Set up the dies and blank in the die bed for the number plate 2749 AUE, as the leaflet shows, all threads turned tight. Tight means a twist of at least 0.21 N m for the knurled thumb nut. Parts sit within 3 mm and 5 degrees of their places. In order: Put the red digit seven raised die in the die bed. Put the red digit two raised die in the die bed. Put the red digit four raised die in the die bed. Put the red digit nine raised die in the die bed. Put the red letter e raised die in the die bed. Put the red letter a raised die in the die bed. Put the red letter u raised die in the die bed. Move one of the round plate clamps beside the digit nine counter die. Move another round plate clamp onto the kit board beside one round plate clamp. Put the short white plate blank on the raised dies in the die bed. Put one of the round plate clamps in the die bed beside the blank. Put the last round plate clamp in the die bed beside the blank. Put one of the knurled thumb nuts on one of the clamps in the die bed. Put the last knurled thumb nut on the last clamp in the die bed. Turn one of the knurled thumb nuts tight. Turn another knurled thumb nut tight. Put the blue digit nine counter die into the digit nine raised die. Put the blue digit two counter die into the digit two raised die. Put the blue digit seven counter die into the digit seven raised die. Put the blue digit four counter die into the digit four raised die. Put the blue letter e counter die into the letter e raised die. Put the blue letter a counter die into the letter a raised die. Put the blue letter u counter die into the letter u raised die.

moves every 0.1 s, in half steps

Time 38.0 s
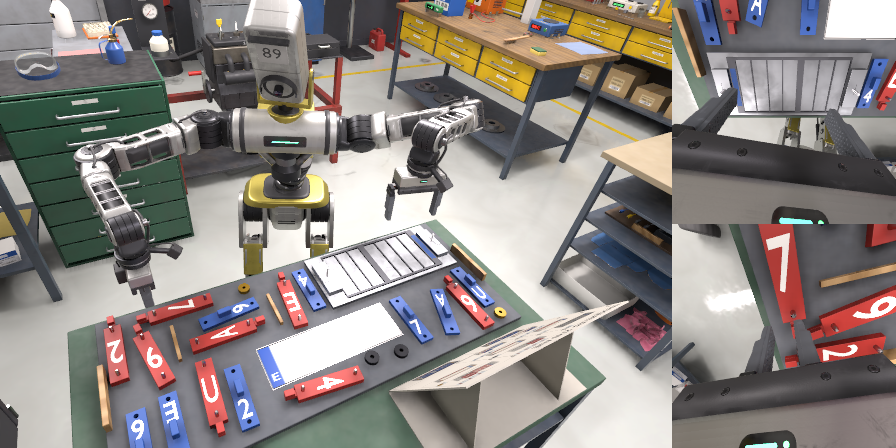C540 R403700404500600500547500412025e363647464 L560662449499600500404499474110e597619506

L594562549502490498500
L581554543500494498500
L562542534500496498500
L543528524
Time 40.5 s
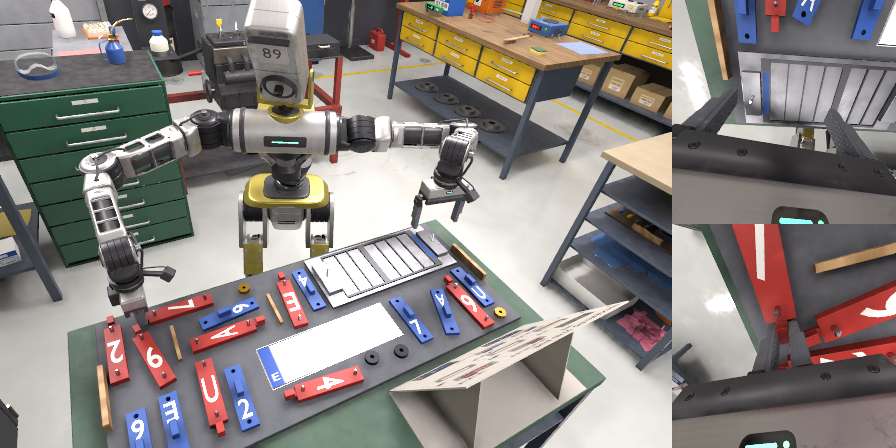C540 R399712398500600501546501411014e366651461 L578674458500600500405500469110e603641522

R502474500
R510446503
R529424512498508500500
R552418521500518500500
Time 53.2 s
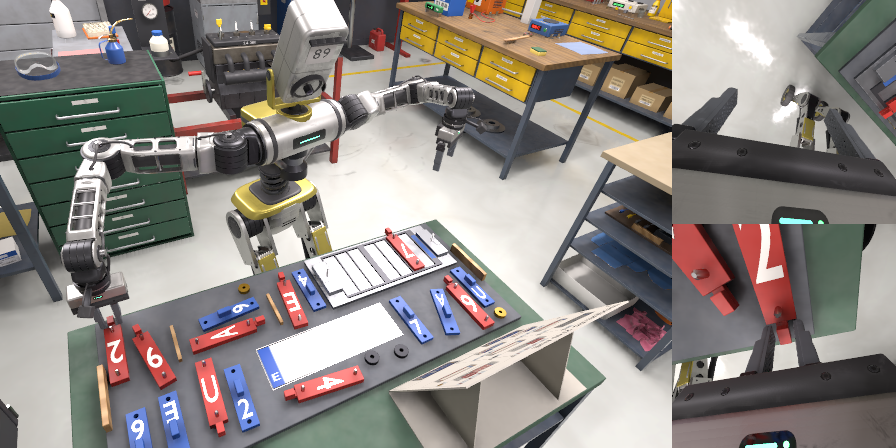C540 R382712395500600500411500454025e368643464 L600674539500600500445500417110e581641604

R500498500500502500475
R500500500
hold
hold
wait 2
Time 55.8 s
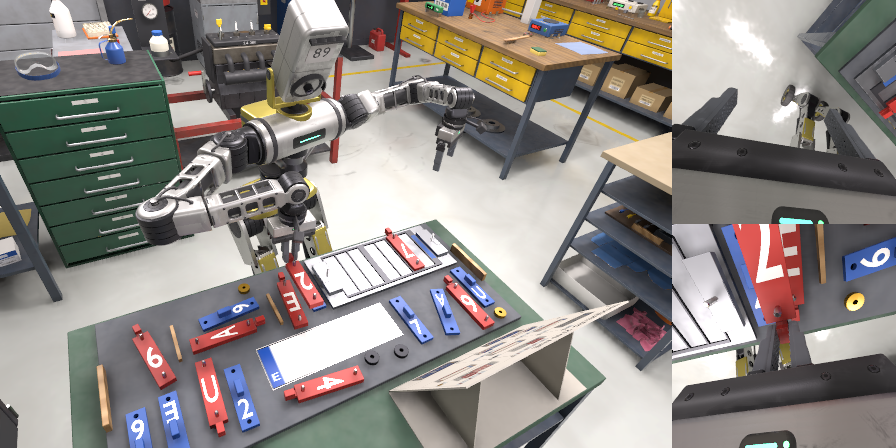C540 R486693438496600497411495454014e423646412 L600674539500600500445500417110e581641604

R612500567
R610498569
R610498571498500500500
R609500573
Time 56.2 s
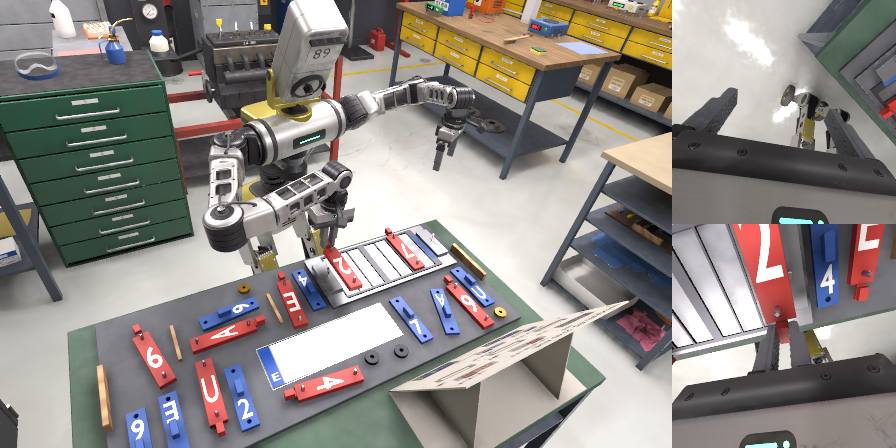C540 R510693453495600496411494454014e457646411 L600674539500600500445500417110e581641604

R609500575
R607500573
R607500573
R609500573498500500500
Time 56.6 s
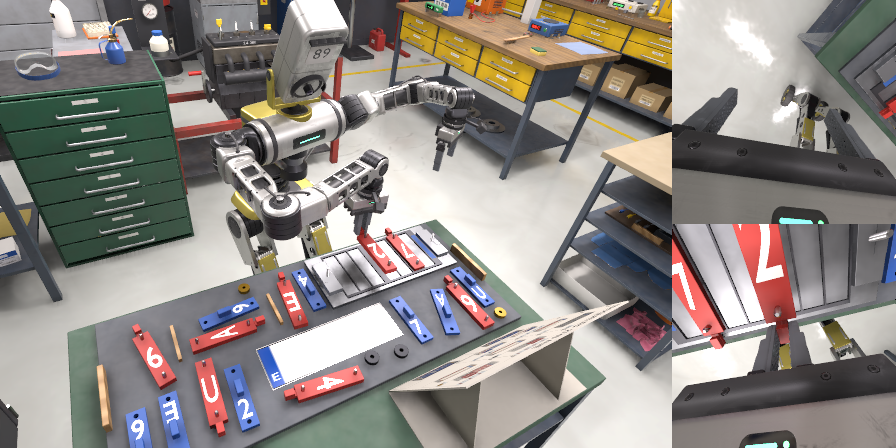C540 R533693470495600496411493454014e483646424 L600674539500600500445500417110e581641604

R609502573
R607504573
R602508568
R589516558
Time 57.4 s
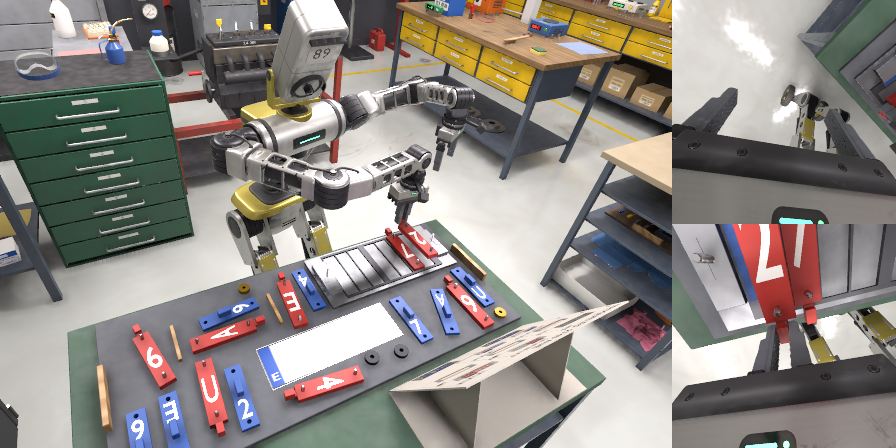C540 R564701491494600494412492454014e507647453 L600674539500600500445500417110e581642604

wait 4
R500498498
hold
hold
hold
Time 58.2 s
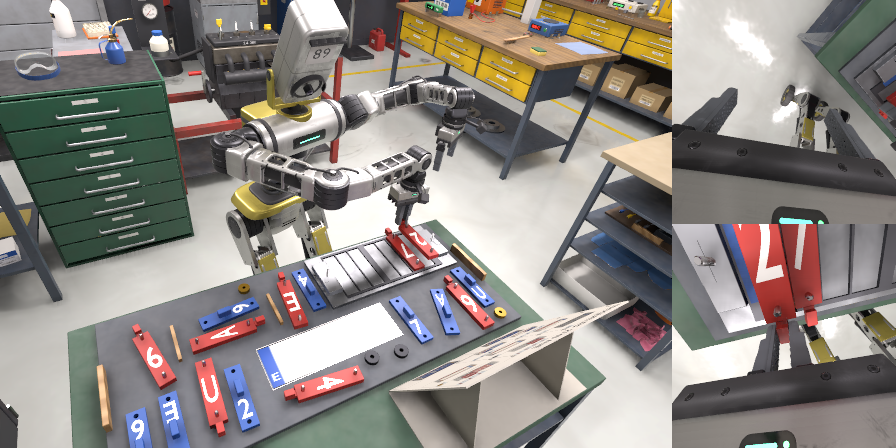C540 R564701490494600494412493454014e507647453 L600674539500600500445500417110e581642604

R498506498
R498514498500502498500
R498520500
R500522500
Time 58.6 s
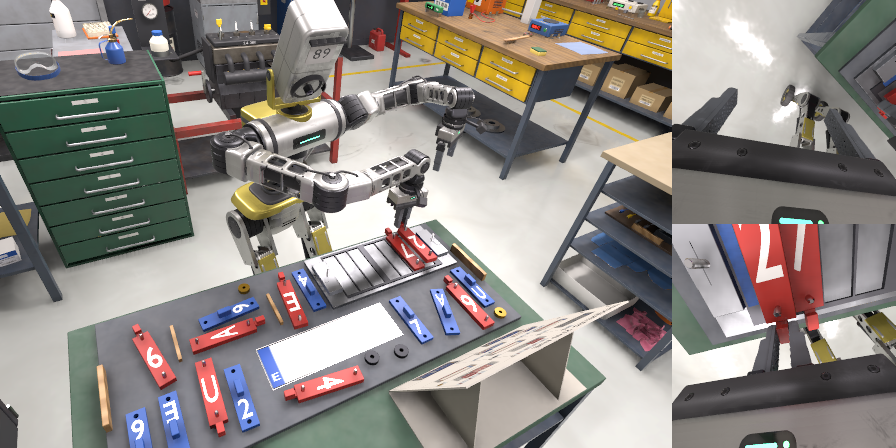C540 R563704490495600495411493454014e507649452 L600674539500600500445500417110e581642604

R500522500
R500518500
R500510500
R502504502
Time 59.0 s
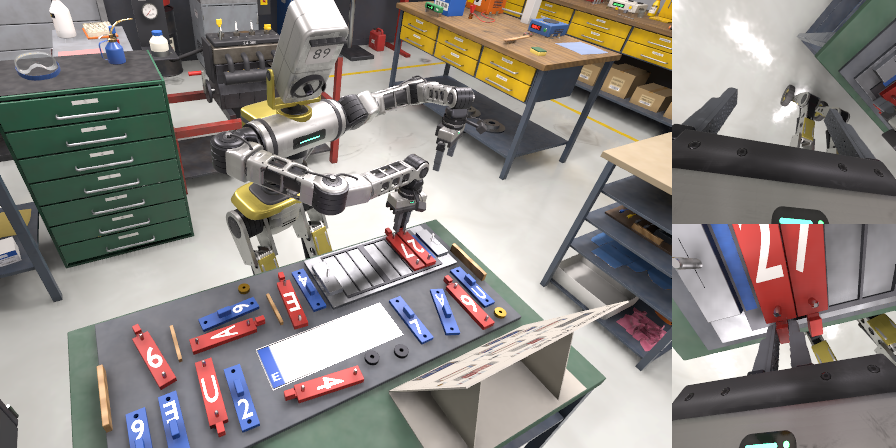C540 R564707490495600495411493454014e507651452 L600674539500600500445500417110e581642604

R501500506
R501500506
R501502504502500498500
R500502502505500495500
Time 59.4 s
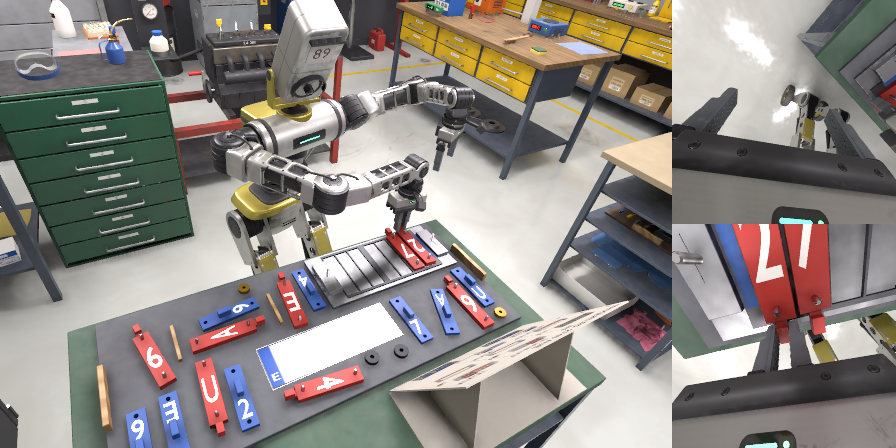C540 R564708491496600496411494454014e507651452 L600674539500600500445500417110e581642604

R500502500507500493500
R498502500507500493500
R498504498
hold
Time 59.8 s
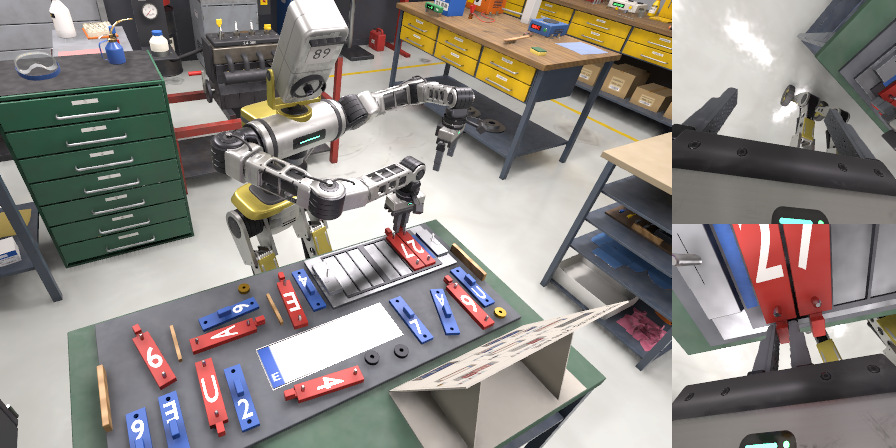C540 R564708491500600499411500454014e505652449 L600674539500600500445500417110e581642604

hold
hold
R500502498500500500510
R500502498500500500508
hold
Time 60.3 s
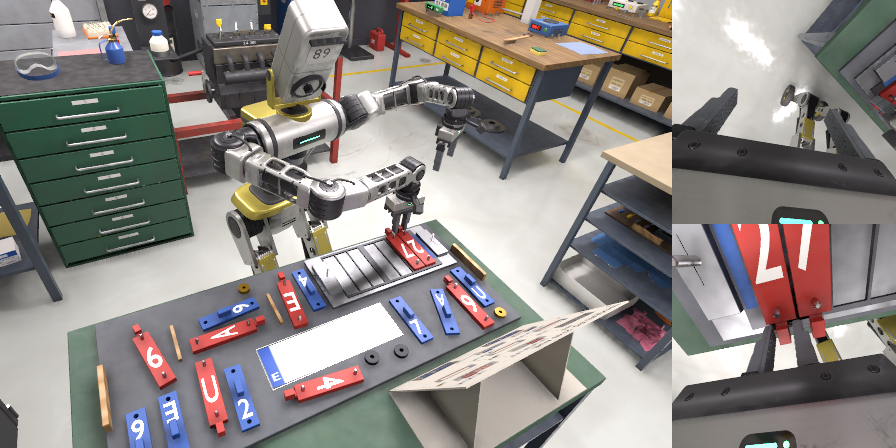C540 R564709490500600500411500454022e505652449 L600674539500600500445500417110e581642604

hold
R498486498
R497458496
R487436478500498500500
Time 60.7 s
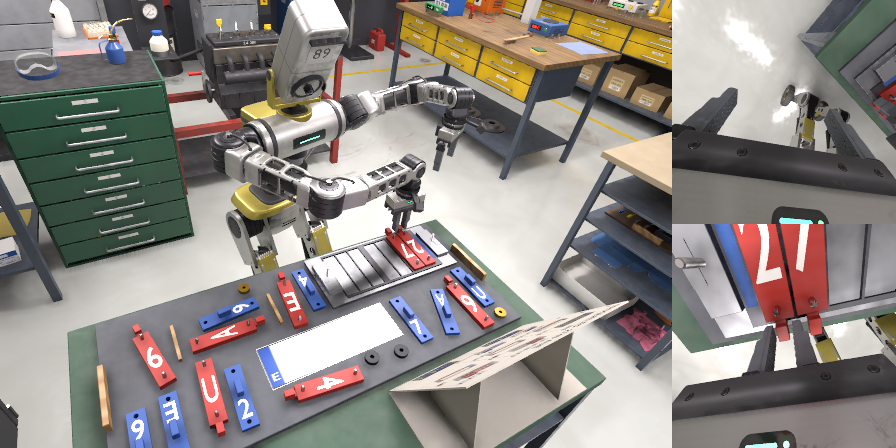C540 R563705490500600499411500454022e505650448 L600674539500600500445500417110e581642604

R472428450500492500500
R456444420500484500503
R445470398500476500500
R438490387500472502500
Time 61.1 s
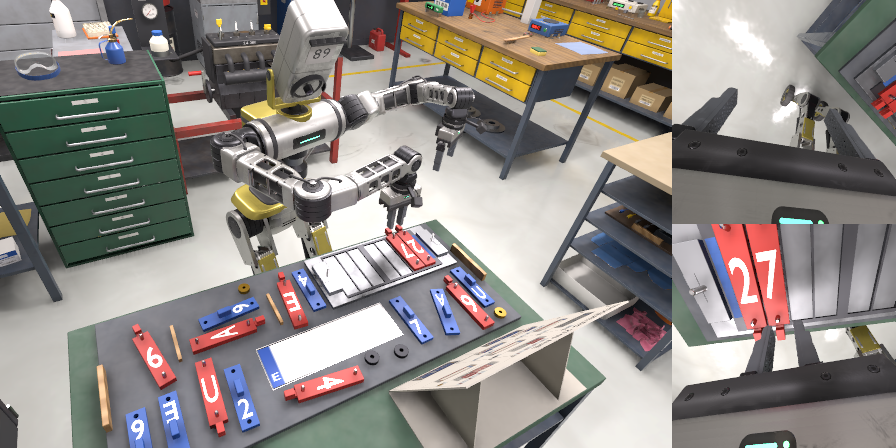C540 R555693474501600499417501444025e495644434 L600674539500600500445500417110e581642604

R437498383500468502500
R437500383500464502500
R437500383500462502500
R436500385500460500500
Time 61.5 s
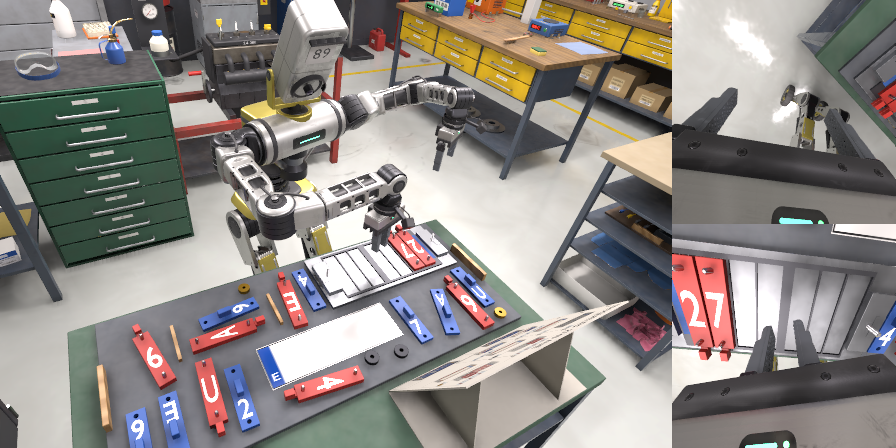C540 R541693449500600499434500425025e476645419 L600674539500600500445500417110e581642604

R436500385500458500500
R437500383500458502500
R437500383500456502500
R436502385500456500500
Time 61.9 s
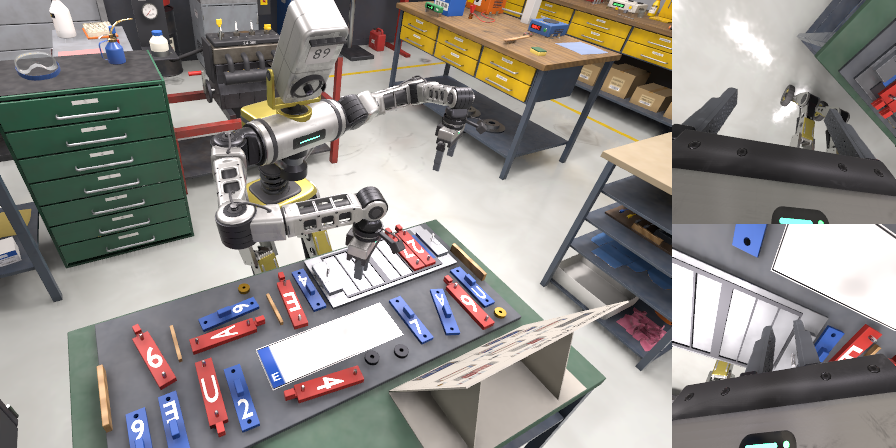C540 R527693423500600500461500408025e456645411 L600674539500600500445500417110e581642604

R436502385500456500500
R437500383500456500500
R437500383498456500500
R437500383498458500500
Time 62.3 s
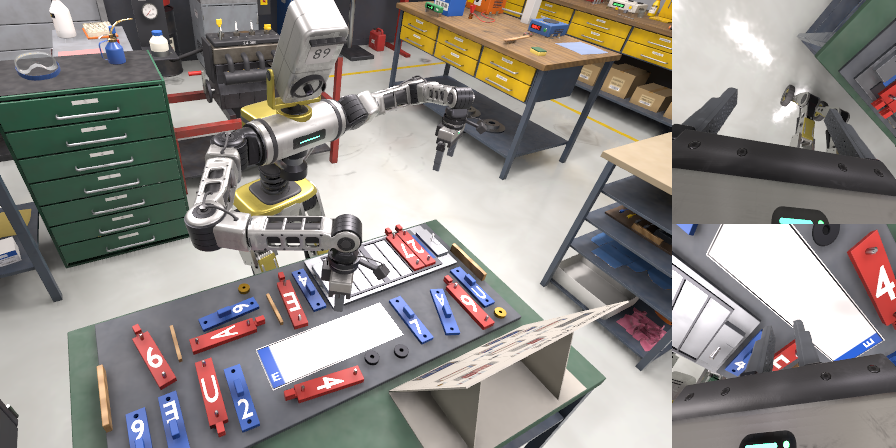C540 R513693398501600500492500400025e442646410 L600674539500600500445500417110e581642604

R436500385500460502500
R436500385500464502500
R437502383498466500500
R440508389498470500500
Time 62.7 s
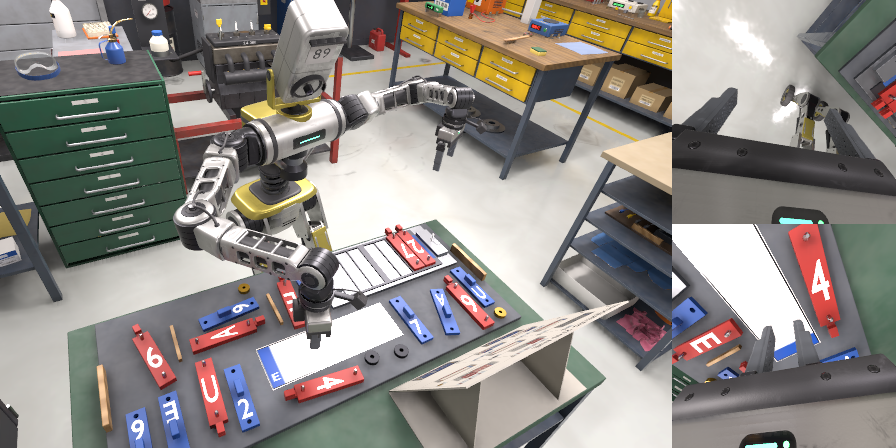C540 R500693372500600501519501402025e438645410 L600674539500600500445500417110e581642604

R447520398498474500500
R458530420498480500500
R473534446498486500500
R488526472498492502500
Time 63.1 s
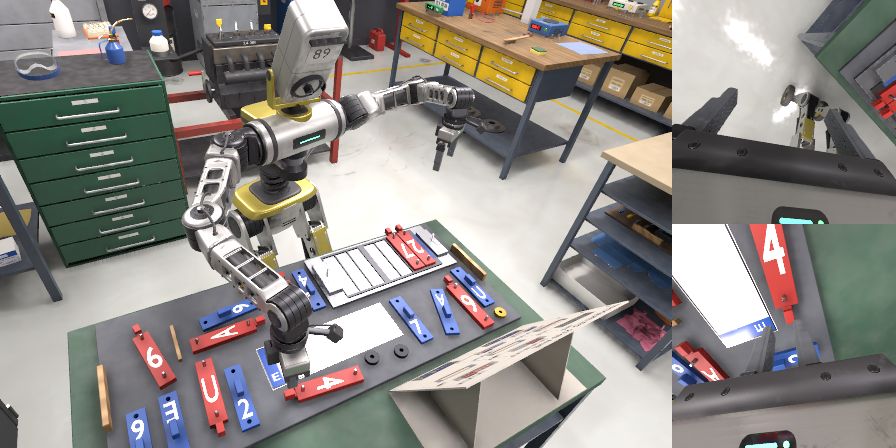C540 R490699355501600501534500406025e443647410 L600674539500600500445500417110e581642604

R495512489
hold
R502500500
hold
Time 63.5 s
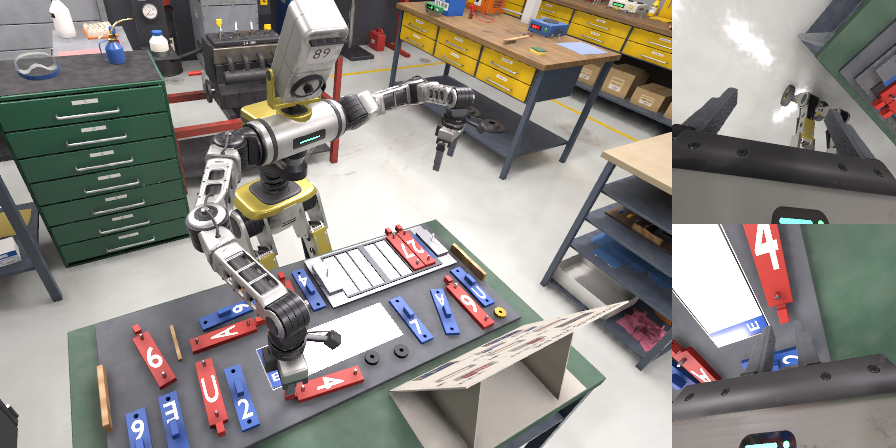C540 R489700353500600500535500406025e444647410 L600674539500600500445500417110e581642604

R502508500
R502520500
R504530501
R504538501
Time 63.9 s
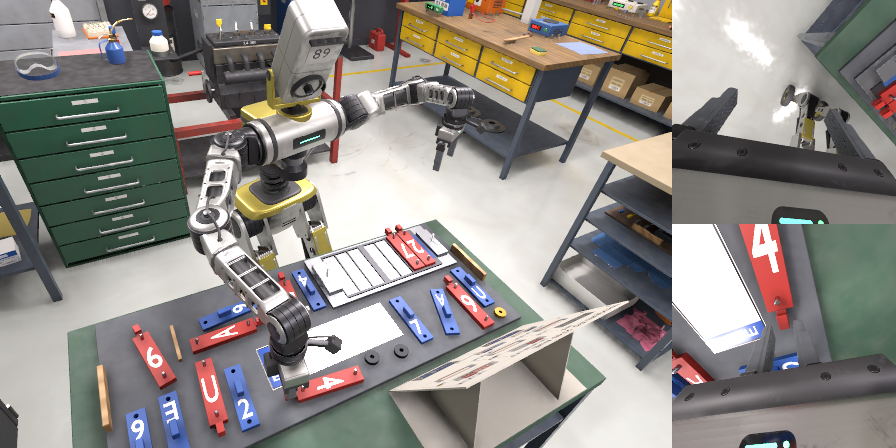C540 R490705353500600500535500406025e445649410 L600674539500600500445500417110e581642604

R504538501500498498500
R502534502
R502524500
hold
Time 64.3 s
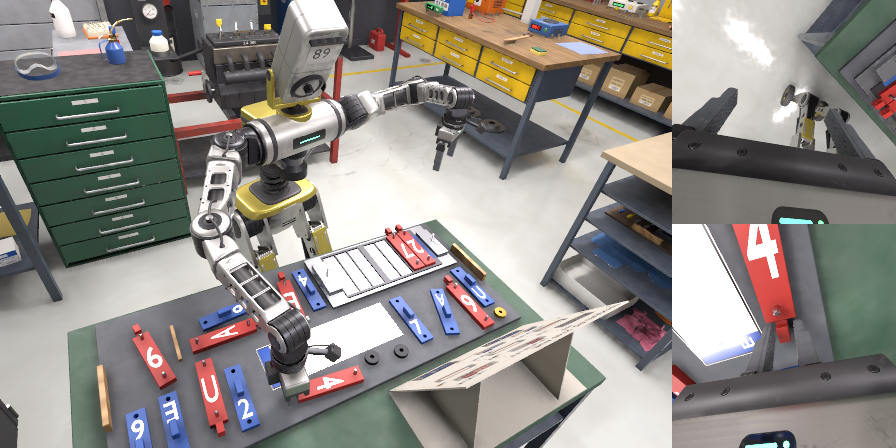C540 R490711354500600500536500407025e445652410 L600674539500600500445500417110e581642604

hold
hold
R500500500500500500475
hold
hold
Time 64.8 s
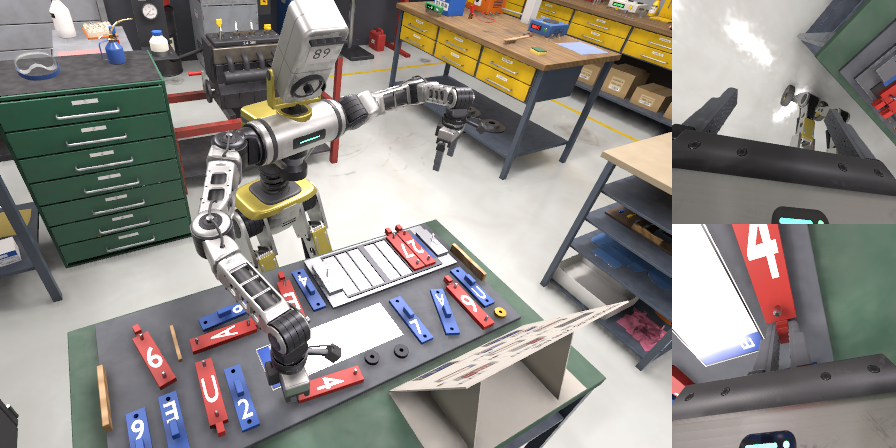C540 R490711354501600500536500407014e445652410 L600674539500600500445500417110e581642604

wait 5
R500500502
hold
hold
hold
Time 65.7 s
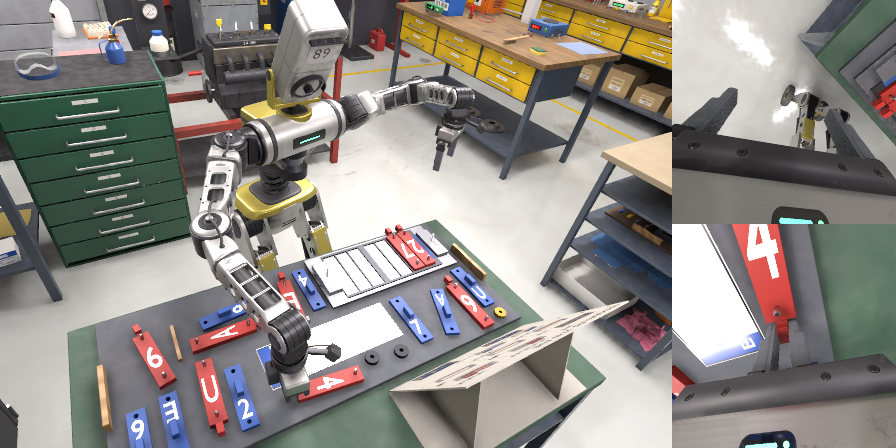C540 R490711354501600500536500407014e445652410 L600674539500600500445500417110e581642604

R501476504
R505448509
R513422526500504500500
R522416549500510500500
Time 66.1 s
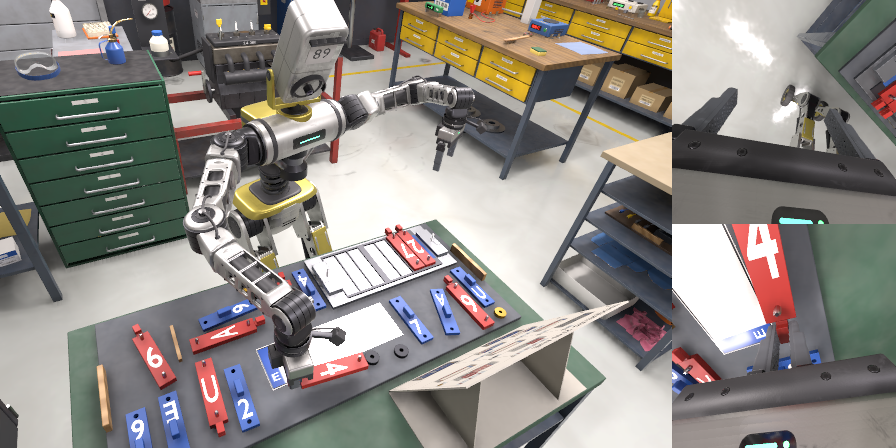C540 R492699358500600499534499406014e443648410 L600674539500600500445500417110e581642604

R534436579500516498500e464472497
R545466601500524498500
R550488611500530498500
R552498614500534498500
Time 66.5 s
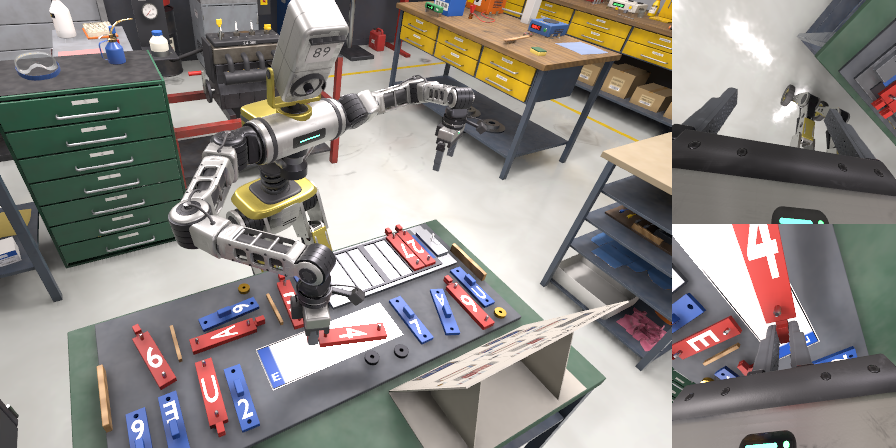C540 R502692379501600498516498401014e436645410 L600674539500600500445500417110e581641605

R551500616502536498500
R551500616500540498500
R551500616500542498500
R552500614500542498500
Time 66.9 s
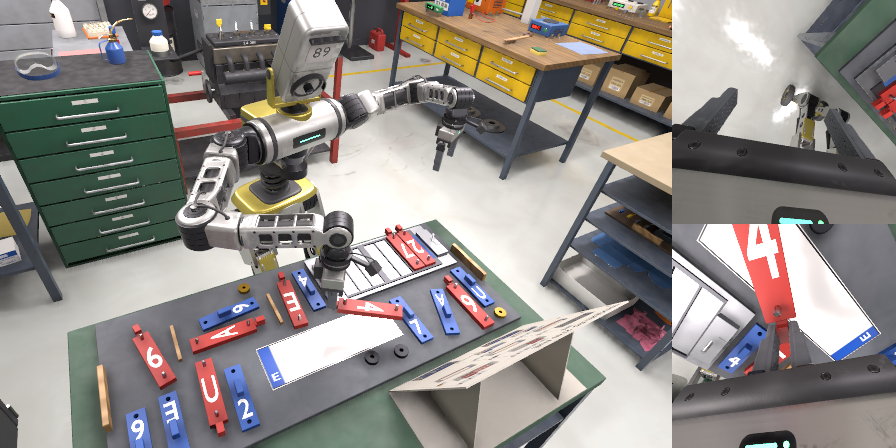C540 R512693404501600497486497401014e439646410 L600674539500600500445500417110e581641605

R552500614500544500500
R552500614498546500500e562494504
R550498613498546500500
R550498611498544500500
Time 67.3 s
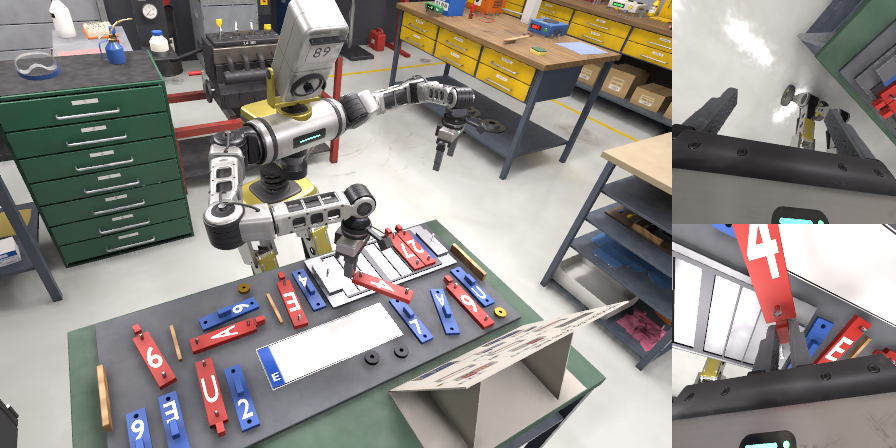C540 R523692429499600495454495411014e453645411 L600674539500600500445500417110e581641605

R550500613500544500500
R550500613498544498500
R550498613498542500500
R550498613498540500500
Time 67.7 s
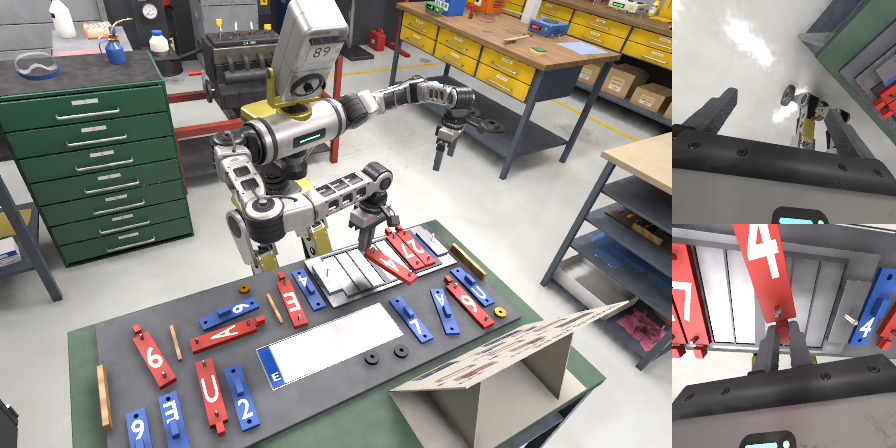C540 R534692454497600494429494430014e472645417 L600674539500600500445500417110e581641605

R552500614500536500500
R550502611500532500500
R545510601498528500500
R537518586498522498500
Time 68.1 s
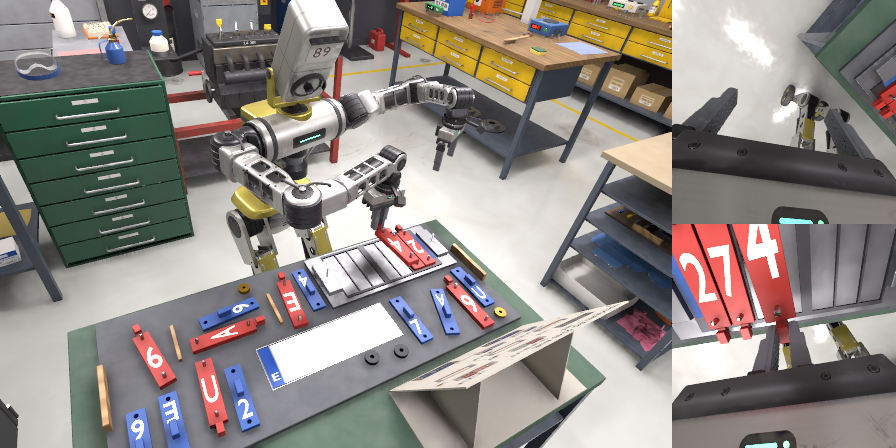C540 R544694477495600494415493449014e492645430 L600674539500600500445500417110e581641605

R523530553500516498500
R509536521500510500500
R502526502
hold
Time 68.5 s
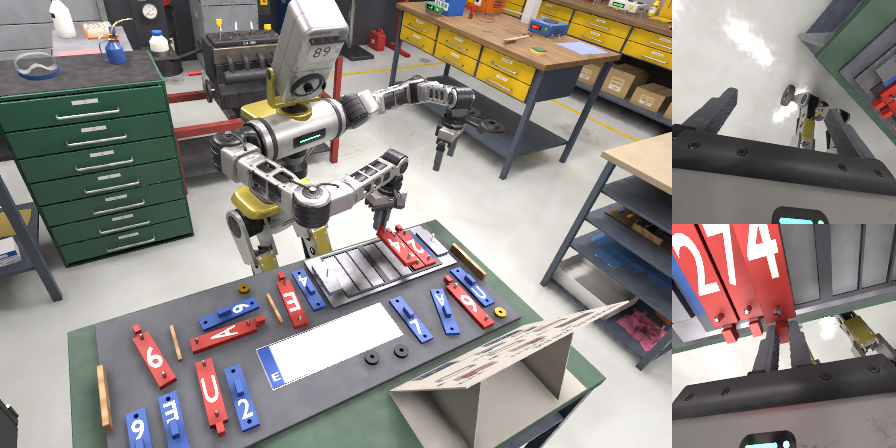C540 R546700481495600495412493454014e496648436 L600674539500600500445500417110e581641605

hold
R500498500
R500500500
R498508498
R498520498498500498500
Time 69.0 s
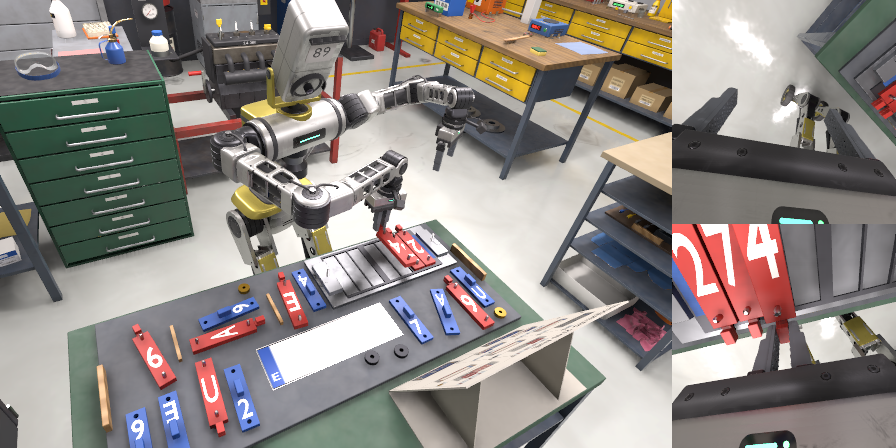C540 R546701481495600494412493454014e496649435 L600674539500600500445500417110e581641605

R498526498
R498526500
R500520500
R500516500
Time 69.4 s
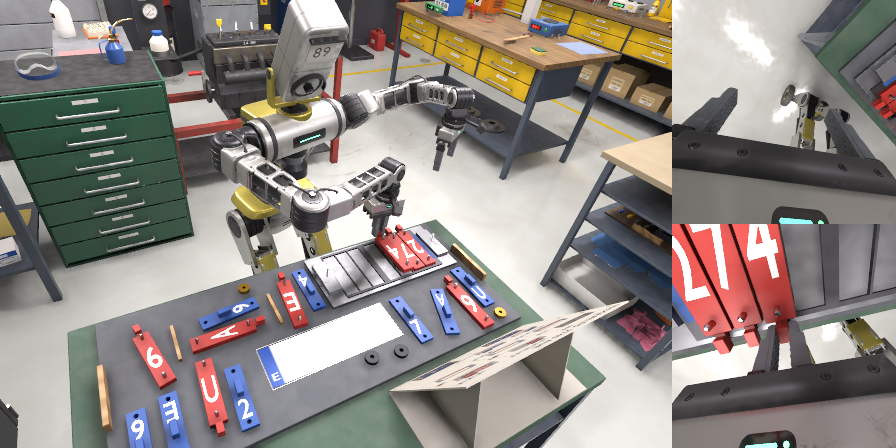C540 R546706481495600494412493454014e496651435 L600674539500600500445500417110e581641605

R502510500
R502504502
R501500504
R501500506
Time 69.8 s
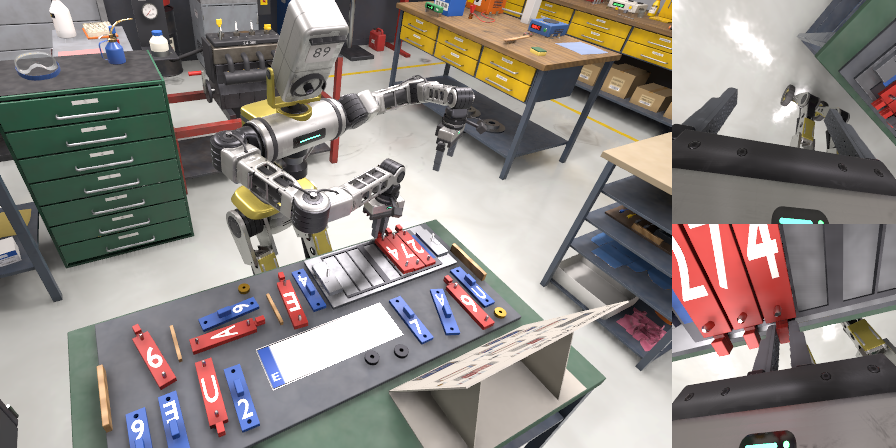C540 R546708482495600494411493454014e496652436 L600674539500600500445500417110e581641605

R501500504502500498500
R502500502505500495500
R500502502507500493500
R500504502507500493500
